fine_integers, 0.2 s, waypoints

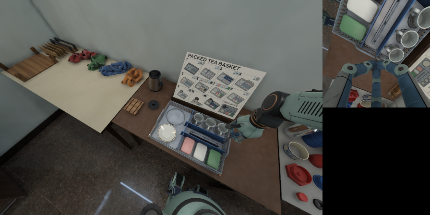R 348 12 189, 1 -1 -100, 100 2 1, 0, tips 0 -9 146, 6 4 145, -6 4 145. Base. Head 28 58. Camera 34 243 698, 47 25 -85, 48 -88 0
34811,1174,18874,21892,22423,-6,0,0,-912,14619,592,424,14518,-609,416,14468,0,0,0,4953,10071

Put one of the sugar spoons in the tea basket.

33332,2191,16250,21936,22435,-248,0,0,388,13818,-110,-776,13818,-115,-488,13970,11,0,0,4952,10071
